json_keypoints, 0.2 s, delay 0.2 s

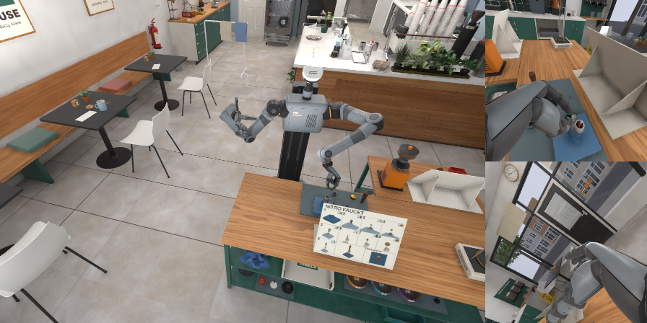R 418 -365 515, 42 91 1, 90 -42 -10, 96, tips 17 -13 122, 29 106 123, 6 107 125, -18 107 121. L 562 163 176, 58 -24 -78, -15 -97 19, 0, tips 17 -35 124, 25 -59 125, 6 -44 67, -13 -42 60. Base. Camera 1649 -282 1315, -74 -8 -67, -11 99 0
{"right": {"points": [367.6, -474.0, 513.7, 365.4, -340.9, 520.6, 470.3, -389.1, 509.4], "thumb": [16.8, -12.7, 121.9], "index": [29.1, 106.0, 123.5], "middle": [5.6, 107.0, 124.6], "ring": [-18.0, 106.8, 121.1]}, "left": {"points": [493.1, 191.8, 269.2, 560.8, 153.2, 177.4, 563.8, 172.8, 173.7], "thumb": [16.8, -34.7, 123.8], "index": [24.6, -58.9, 125.0], "middle": [5.6, -43.7, 67.5], "ring": [-13.4, -41.7, 60.0]}, "base": [0.0, 0.0, 0.000]}

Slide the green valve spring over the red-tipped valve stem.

{"left": {"points": [505.3, 187.0, 267.2, 573.5, 146.8, 176.5, 576.5, 166.2, 172.4], "thumb": [17.6, -40.4, 122.6], "index": [24.6, -52.8, 123.1], "middle": [5.6, -43.7, 67.4], "ring": [-13.2, -41.7, 59.9]}}
